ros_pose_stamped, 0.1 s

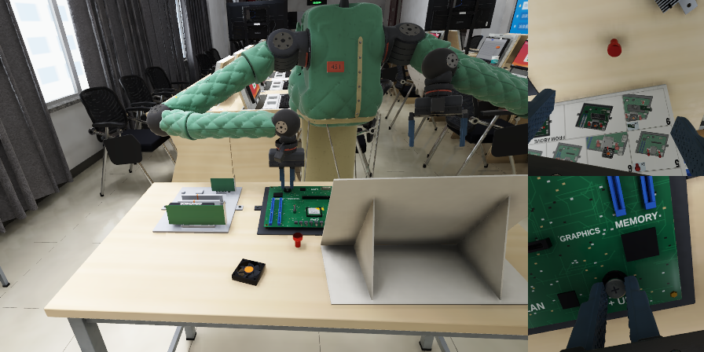R 503 -266 840, 0 0 -100, -10 -99 0, 18. L 628 133 1009, 39 -8 -92, 46 88 12, 110. Base. Camera 1452 -335 1325, -90 -1 -43, 2 100 -5
right_pose: {position: {x: 0.5026, y: -0.2657, z: 0.8397}, orientation: {x: -0.999, y: 0.052, z: 0.000, w: 0.001}}
right_gripper: {position: 0.0181}
left_pose: {position: {x: 0.6275, y: 0.1330, z: 1.0087}, orientation: {x: 0.244, y: 0.948, z: 0.012, w: 0.204}}
left_gripper: {position: 0.1100}
base: {forward: 0.0000, left: 0.0000, turn_left: 0.000}

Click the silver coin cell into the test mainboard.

right_pose: {position: {x: 0.5026, y: -0.2659, z: 0.8353}, orientation: {x: -0.999, y: 0.052, z: -0.001, w: -0.002}}
right_gripper: {position: 0.0000}
left_pose: {position: {x: 0.6274, y: 0.1332, z: 1.0088}, orientation: {x: 0.244, y: 0.948, z: 0.012, w: 0.204}}
base: {forward: 0.0001, left: -0.0001, turn_left: 0.000}
